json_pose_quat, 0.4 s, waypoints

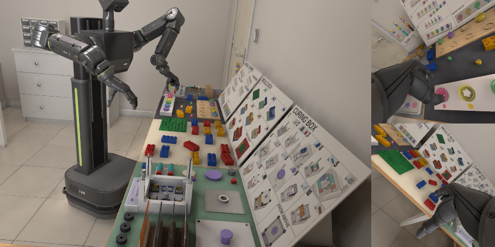R 519 -485 167, 0 0 -100, 87 49 0, 81, tips 13 -10 103, 18 89 104, 3 90 105, -11 90 102, -24 88 86. L 390 172 74, 1 0 -100, -64 -77 0, 31, tips 13 -9 105, 12 -68 105, 5 -36 62, -9 -34 55, -18 -33 50. Base. Camera 1171 -1316 515, -39 85 -36, 90 44 8
{"right": {"position": [0.519, -0.485, 0.167], "rotation": [0.000, 0.503, 0.865, 0.001], "gripper": 0.081, "thumb": [0.013, -0.010, 0.103], "index": [0.018, 0.089, 0.104], "middle": [0.003, 0.090, 0.105], "ring": [-0.011, 0.090, 0.102], "little": [-0.024, 0.088, 0.086]}, "left": {"position": [0.390, 0.172, 0.074], "rotation": [0.001, -0.941, 0.338, -0.003], "gripper": 0.031, "thumb": [0.013, -0.009, 0.105], "index": [0.012, -0.068, 0.105], "middle": [0.005, -0.036, 0.062], "ring": [-0.009, -0.034, 0.055], "little": [-0.018, -0.033, 0.050]}, "base": [0.000, 0.000, 0.000]}

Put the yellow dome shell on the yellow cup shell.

{"right": {"position": [0.519, -0.485, 0.166]}, "left": {"position": [0.560, 0.138, 0.098], "rotation": [0.002, -0.905, 0.426, -0.001], "gripper": 0.030, "thumb": [0.013, -0.010, 0.105], "little": [-0.017, -0.033, 0.050]}}
